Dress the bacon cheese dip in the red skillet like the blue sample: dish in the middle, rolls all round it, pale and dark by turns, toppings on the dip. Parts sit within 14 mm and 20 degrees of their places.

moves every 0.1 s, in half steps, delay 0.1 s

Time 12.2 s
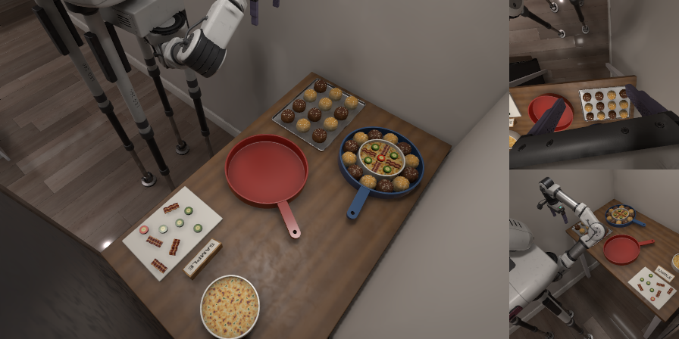C557 R507629475499600501556500583110e467614407

hold
B501500494
B504500479
B508499463
B510499455
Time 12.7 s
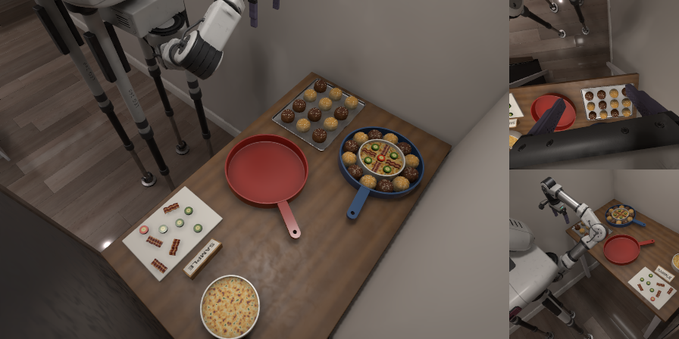C557 R507629470499600500559500581110e465614405

B509499461
B505500477
hold
hold
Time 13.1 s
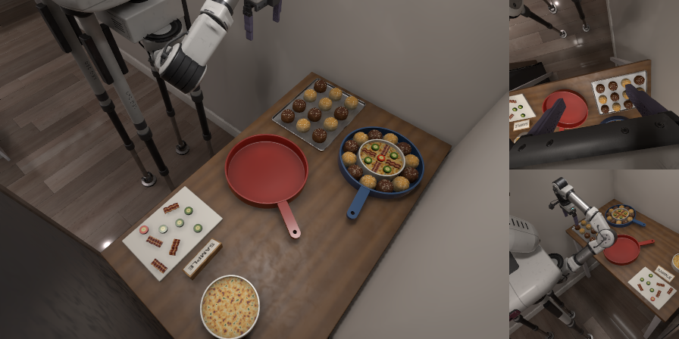C557 R505629456499600501566500575110e456614394

hold
hold
R497506483500506500460
R493512465501512498460
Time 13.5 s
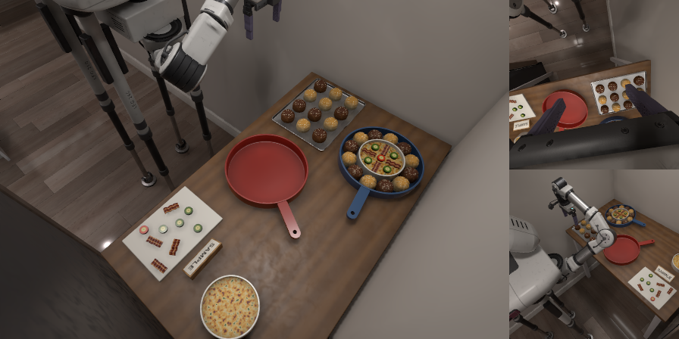C557 R505629456499600501566500575110e457614394

R487524436502522497460e444528464
R485534412504530495460e406518463
R481538397504536495460e391524463
R481538394504538495460e388520473
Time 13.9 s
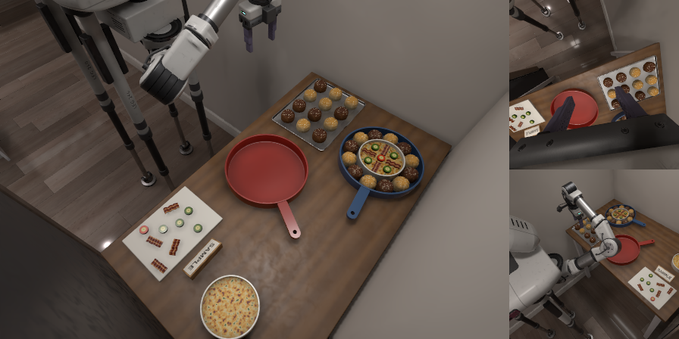C557 R502635442502600502578497562070e445618388

R482540393504538495460e390518484
R480540391502536494469e402524488
R479538393502536494500e406520496
R482538393502538494500e409510506
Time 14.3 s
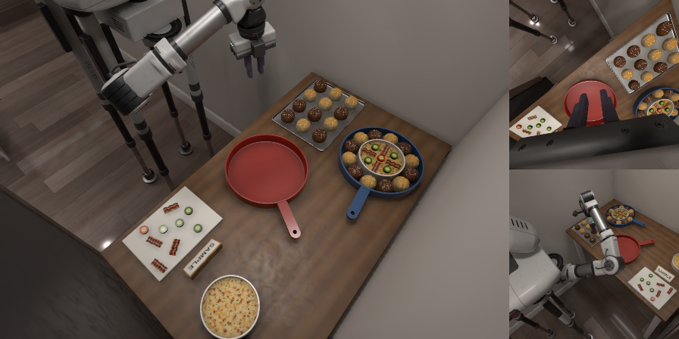C557 R498644417508600504593491536020e418624383

R480540391501538496500e421516507
R480538391499538494500
R482538393500536493500
R481538390500536493500
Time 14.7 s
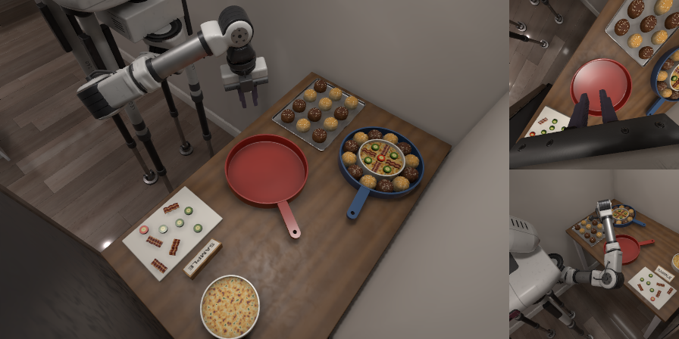C557 R494651397512599502599488512020e407627384

R481538390498538493500
R480540391498538493500
R480540391498538493500
R480538391498538493500
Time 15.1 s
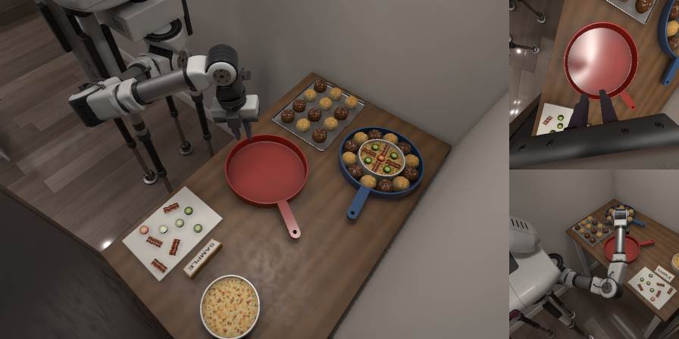C557 R490660374517599499598483486020e398634384

R480538391498538493500
R481538390496536495500
R480538389496536495500
R479538390496538495500
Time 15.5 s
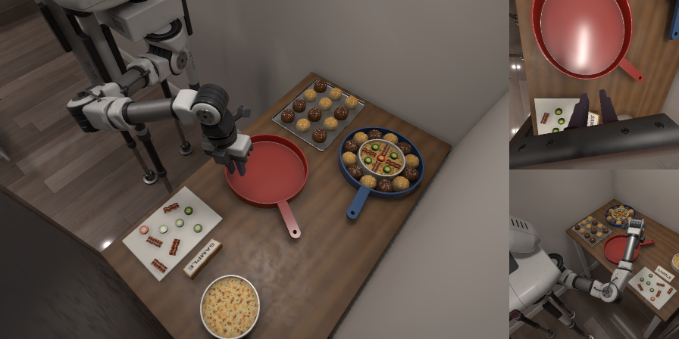C557 R486668351519598492590479461020e394639384

R479536390495538494500
R481536390495538494500
R481538390495538494500
R481540390494538495500
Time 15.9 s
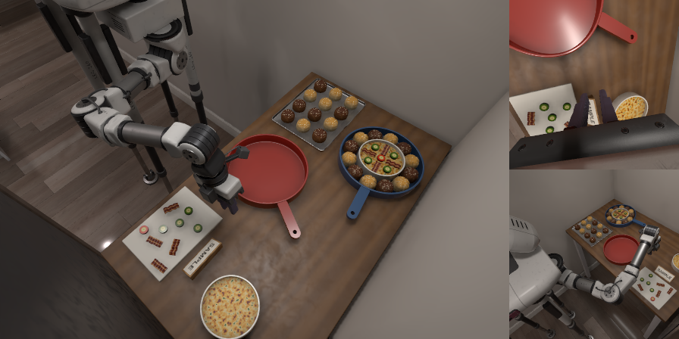C557 R481677326520597484572474436020e396644382

R480540391494536495500
R482540393494536495500
R482542395494536495500
R485542402492536497500
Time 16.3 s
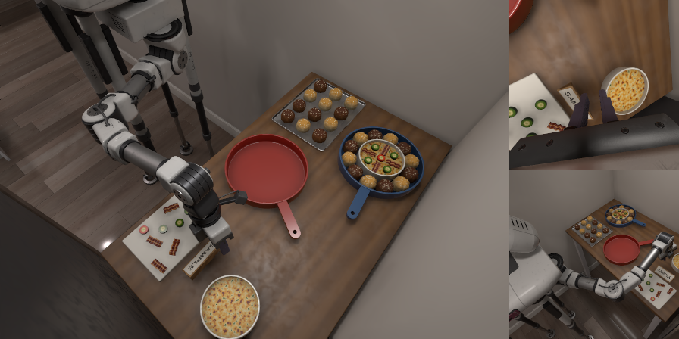C557 R477685306517596476555471422020e401646380

R487536426494526498500
R494524451496516499500
R498512476
hold
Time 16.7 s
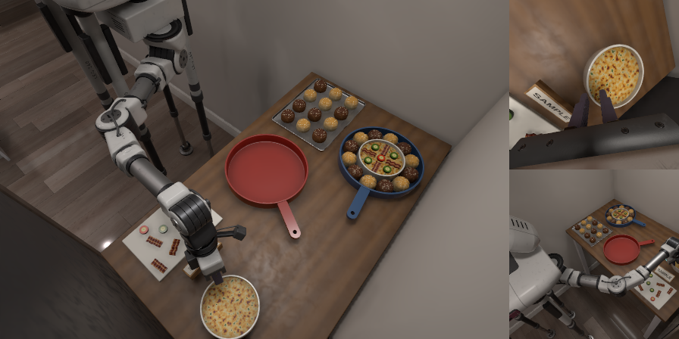C557 R474692292514595471541468415020e409649378

hold
R502498501
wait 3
R500504503
R502512504
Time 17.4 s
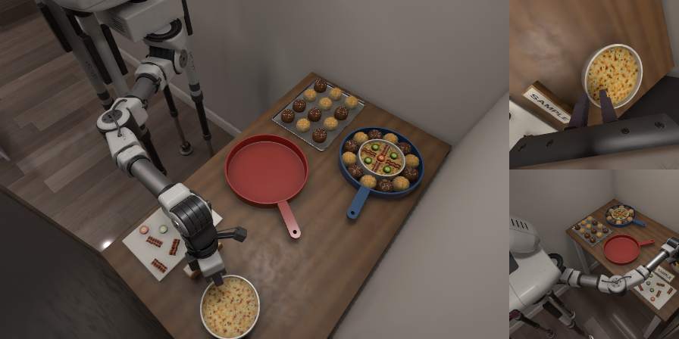C557 R475692292514595471541468415020e409649378

R504522505
R502530504
R500536503
R502536501
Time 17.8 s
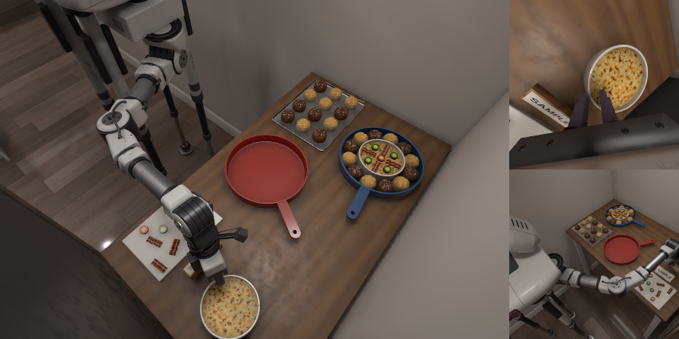C557 R475697293514595471541467415020e408652378

R500530500
R500518500
R500508500
R500502500
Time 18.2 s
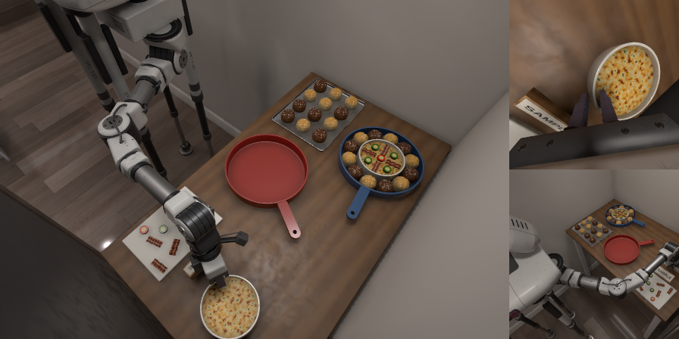C557 R475702293514595471541468415020e408654378

R498500499500500500479
hold
hold
hold
hold
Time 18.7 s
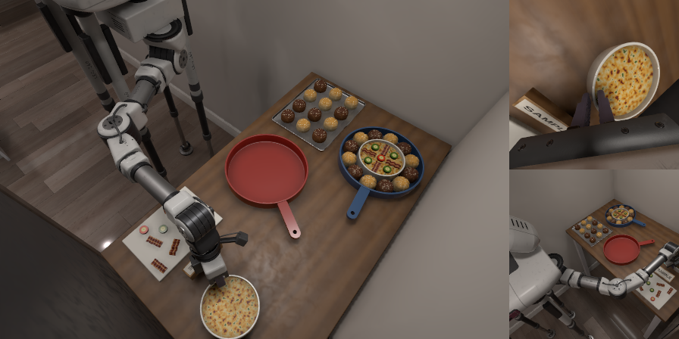C557 R475702293514595471541468415009e407654378

hold
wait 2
R500500500
R500494500
R502484501
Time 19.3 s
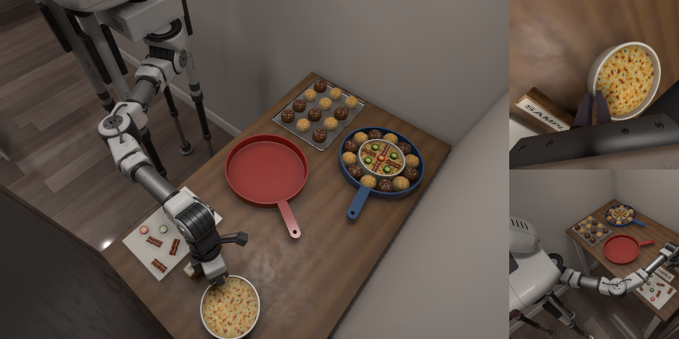C557 R475702293514595471542468415009e408654378

R502472501
R503468500497500498500
R501476498
R501484498
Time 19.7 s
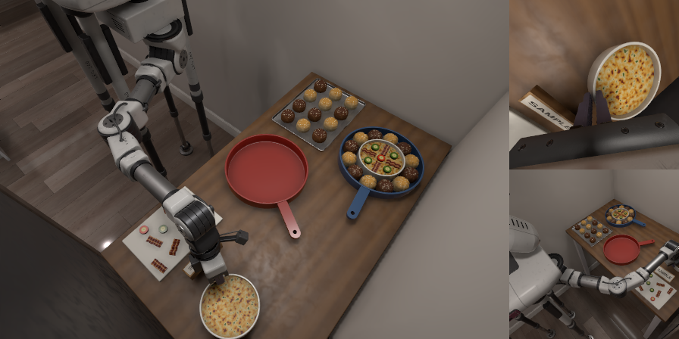C557 R475699293513595472542469414009e409652378

hold
R500492500
R500494500494500498500
hold
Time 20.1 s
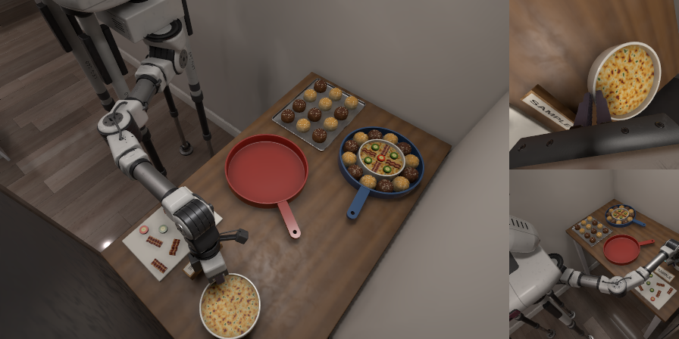C557 R475697293514595472541469414009e409652378

R500496500
hold
hold
R500490500
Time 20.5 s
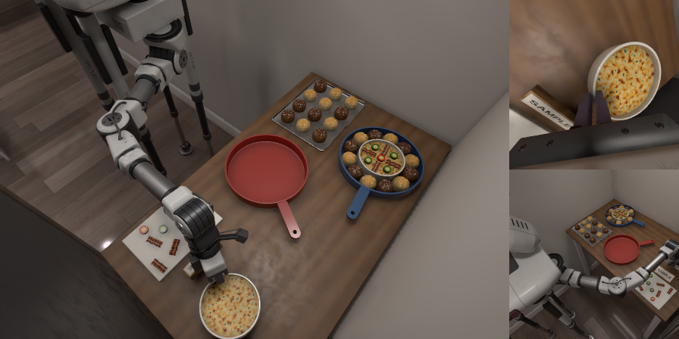C557 R475697293514595471541468415009e408652378

R499484502497500498500
R501472506
R502464511
R505462524
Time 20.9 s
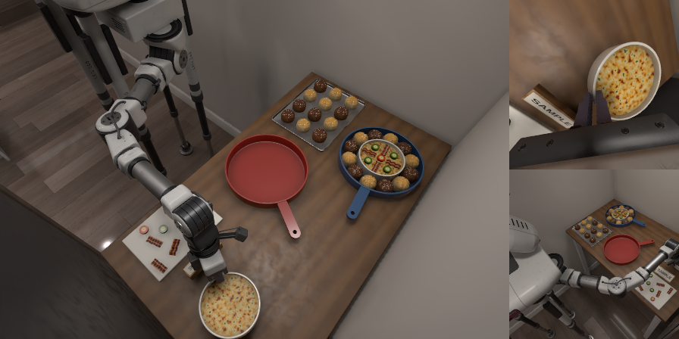C557 R475695294514595471541468415009e408651378

R507466538
R514472555
R518476570
R522486588
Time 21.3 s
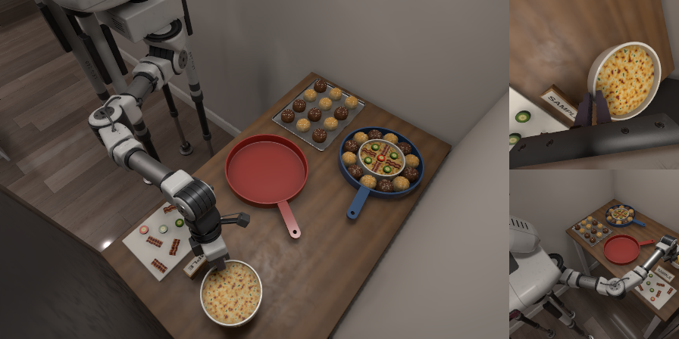C557 R477689301514595471541467415009e404647379

R525492602
R527498609
R527498612e473498510
R527498612e482498507
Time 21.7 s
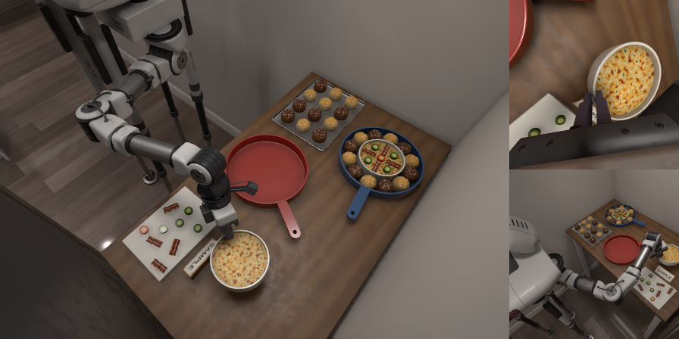C557 R482687321514594470541467415009e396645382

R527498612e485496507
R529496610
R527496612
R529498613
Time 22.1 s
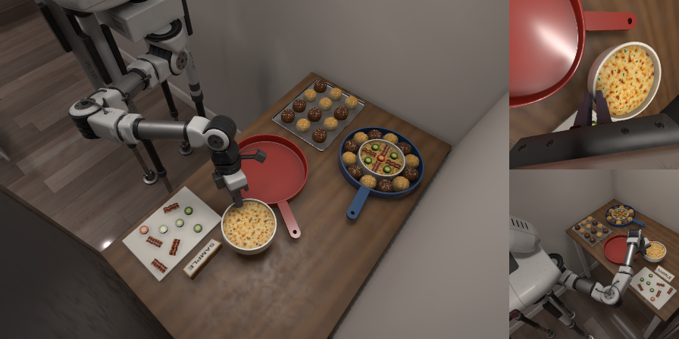C557 R488687347514594470541467415009e392644384

R529498613
R530498611
R529498610
R528500607
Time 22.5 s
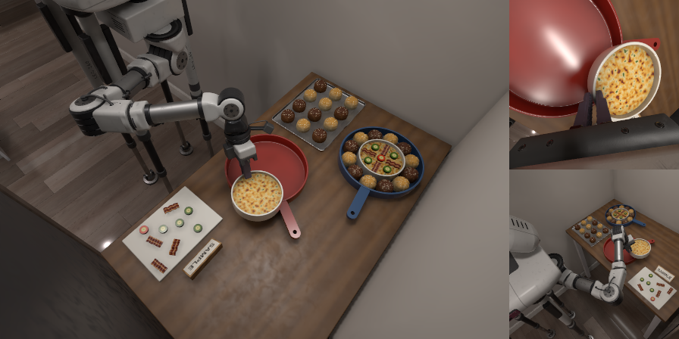C557 R493687367514594470541467415009e395641383

R526502603
R521504587
R518504567e537498490
R511502545e528502493
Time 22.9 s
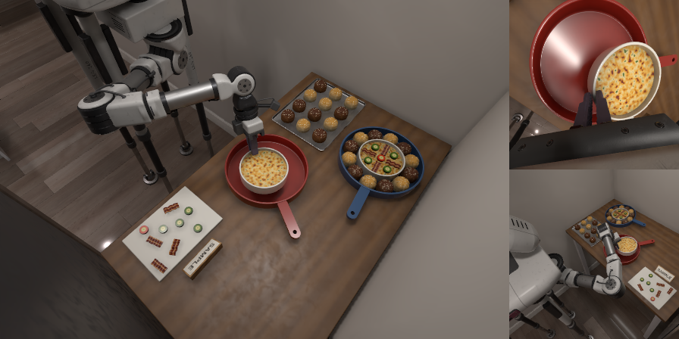C557 R498688388514594470541467415009e403638381

R509500529e518500496
R503498512e506496499
Re504496501
hold
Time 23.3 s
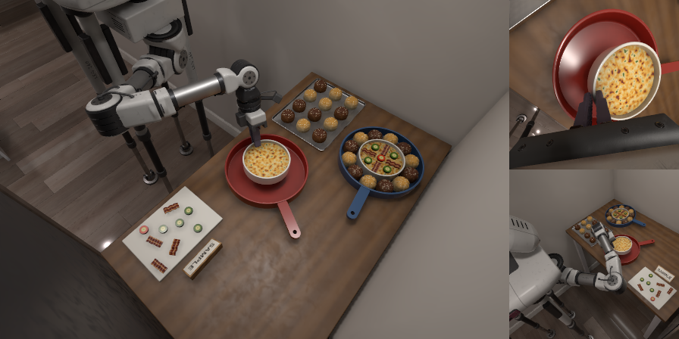C557 R500689395514595471541467415009e407638380

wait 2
R499498502
R499504502
R499512502
R498520503
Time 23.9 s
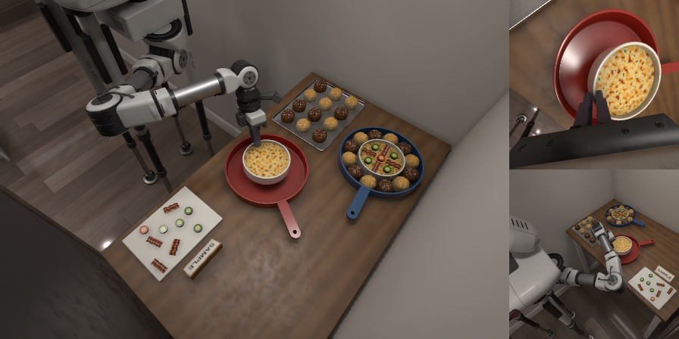C557 R500690395514595471541467415009e407638380

R498528503
R499532502
R500530500
R500524500
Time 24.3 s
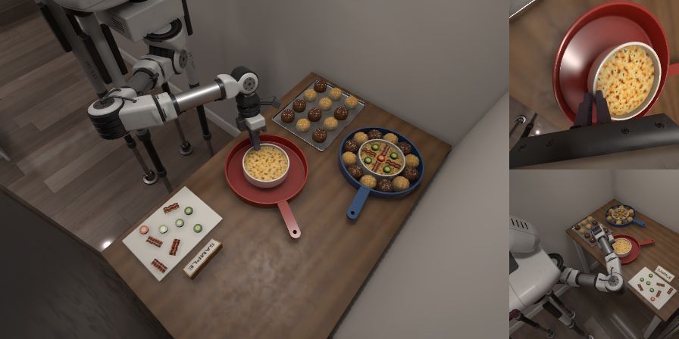C557 R499696395514595471541467415008e407641380

R498516499
R498512499500500500511
hold
hold
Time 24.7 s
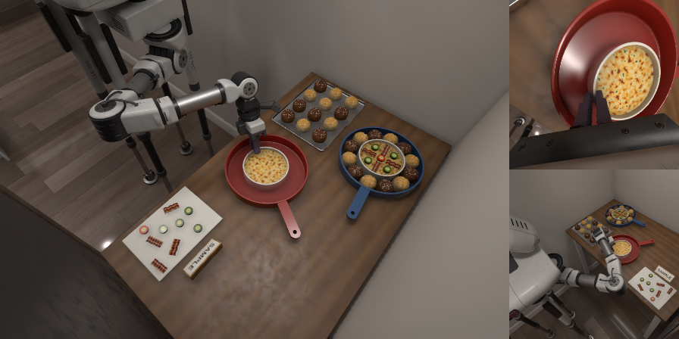C557 R499700395514594471541467415009e407643379

hold
hold
hold
hold
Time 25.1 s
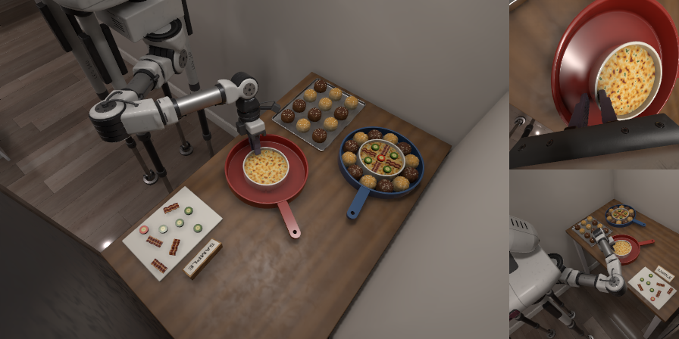C557 R499700396514595471541467415019e407643379

hold
R501492498
R502476501502500501540
R507458508502496501540
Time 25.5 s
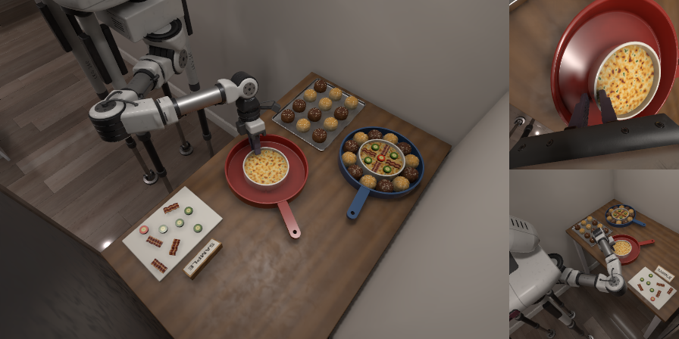C557 R499699395514595471541467415019e407643379

R513452519503492502540
R533462544506482502540
R554478569509474504500
R565490584510470507500
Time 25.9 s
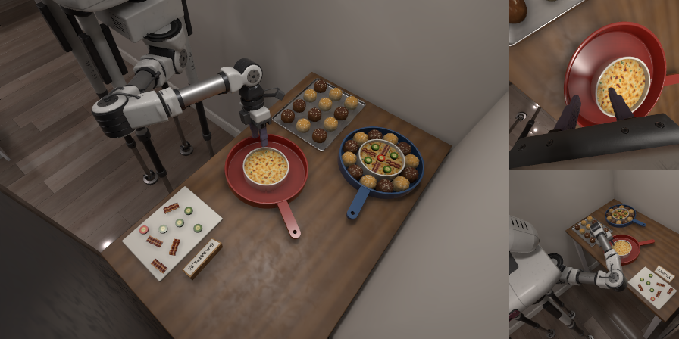C557 R504691402516596475549470418058e411639379

R568498590510468507500
R569500592510468507500
R570500591510468507500
R568500590509468509500
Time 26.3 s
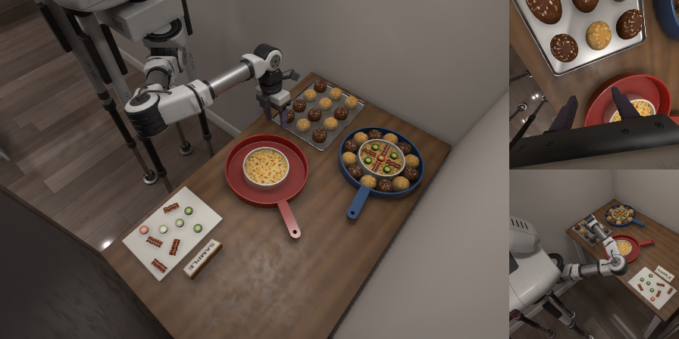C557 R520690423514598486570480432062e438637379

R568502590509468509500e611510521
R568502590509468509500
R566504590507468510500
R566506590506466509500
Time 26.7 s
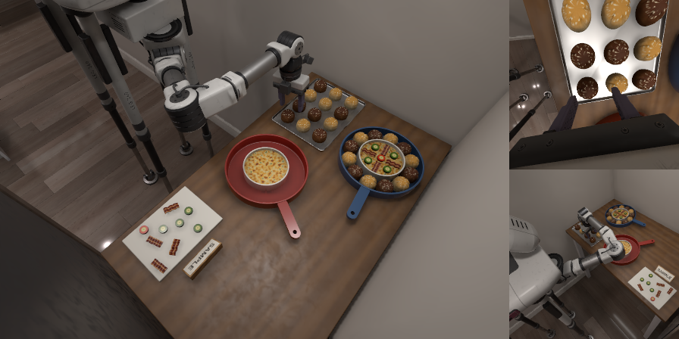C557 R532690439510599494584488446062e455638383

R567508588506468509500
R565512584505468511500
R559514578505472511500
R545512560502478507500
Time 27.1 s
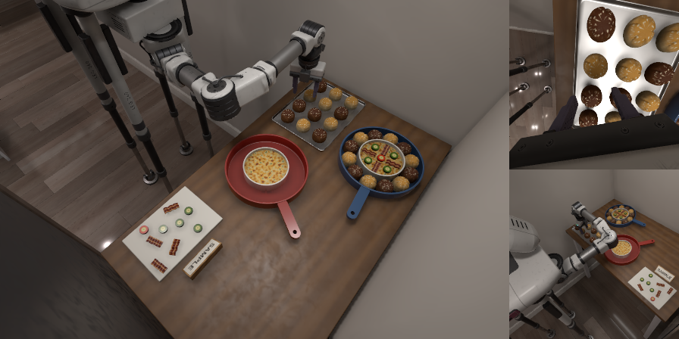C557 R546693457503600499594497467062e476639394

R529508538502486504500
R514504518
hold
hold
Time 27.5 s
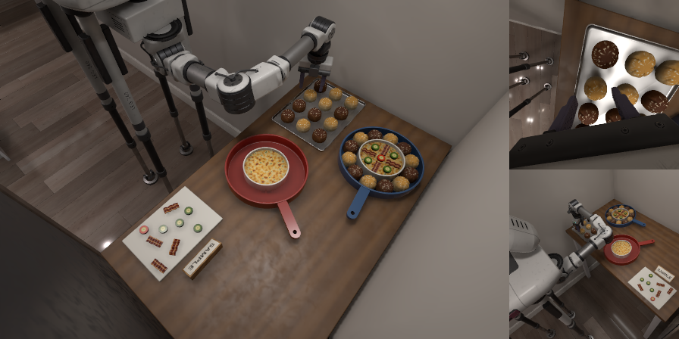C557 R551694464500600500597500475062e486641402

hold
hold
R501508498
R502516497
R502528497
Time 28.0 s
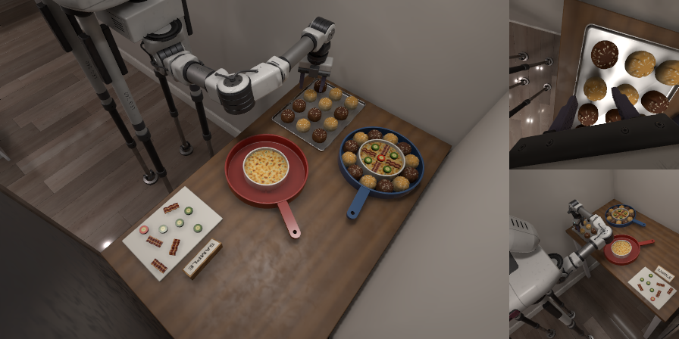C557 R551695464500600500597500475062e486641401

R502536497
R501534498
R501524498
R500512500
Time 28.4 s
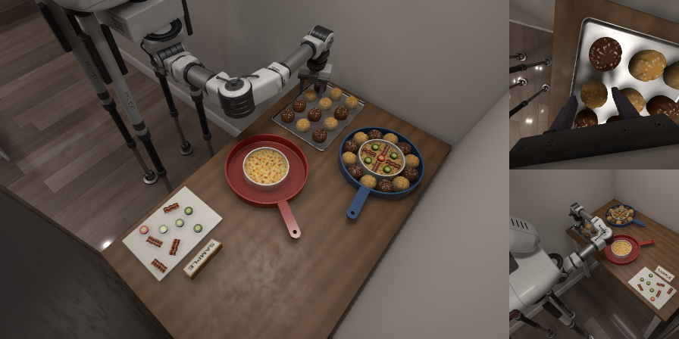C557 R551702464500600500597500475062e486644401

hold
hold
R500500500500500500480
hold
hold
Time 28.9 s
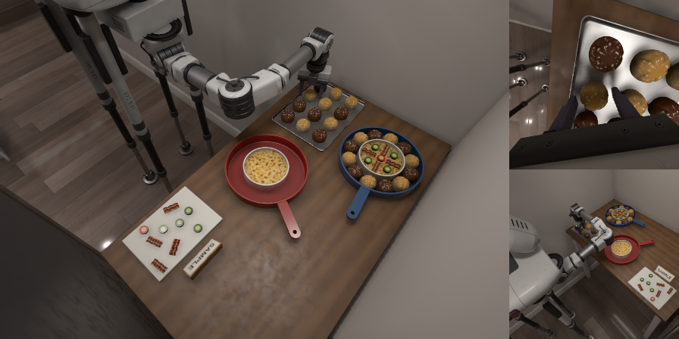C557 R551703464500600500597500475062e487645401

hold
hold
hold
hold
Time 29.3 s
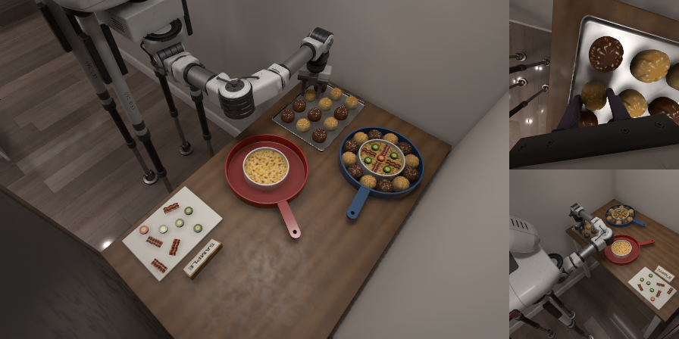C557 R551703464500600500597500475044e487645401

hold
R500484500
R500466500
R498444499
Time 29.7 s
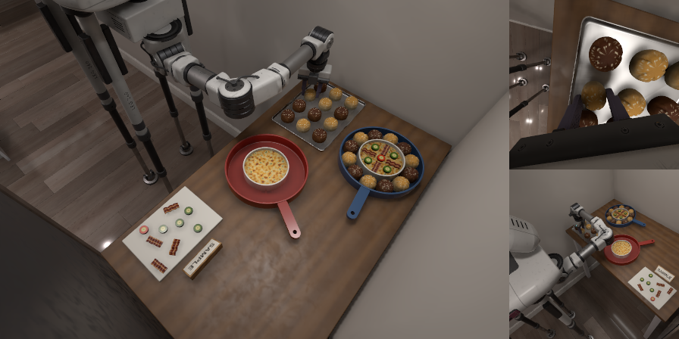C557 R551701463500600500597500475043e486645401

R493432492500498500500
R479436475500494500500
R461452455500490500500
R446474436500490500500e437500451
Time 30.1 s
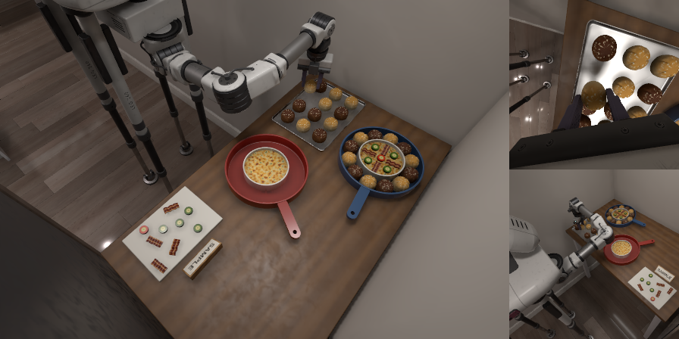C557 R549688460500600500598500478043e484639400

R434490424500488500500
R429498418499488502500
R430500417499488502500
R429500418499488502500
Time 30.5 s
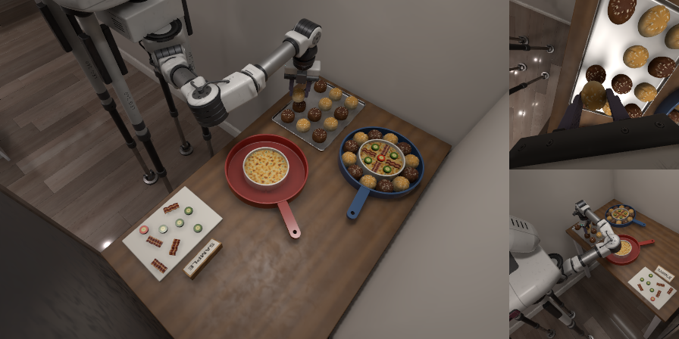C557 R535685444501600500599499486043e468639389

R429502418499488502500
R430502417500488500500e395502468
R430504417502488501500e390488477
R429506418500488503500e393492484
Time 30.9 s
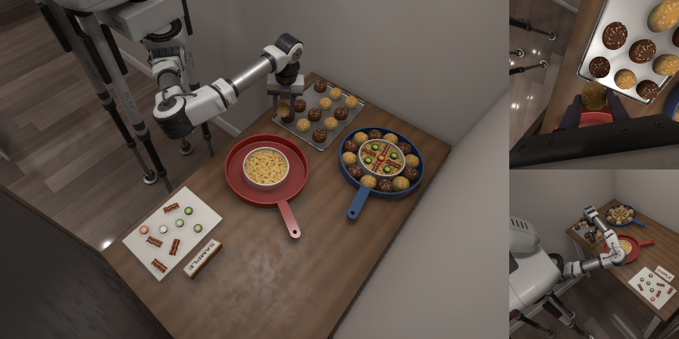C557 R519686425501600501600499496043e441640379

R430512419499488502500e398512487
R432516420499490502500e403526491
R437516424499490502500
R452512443499492502500
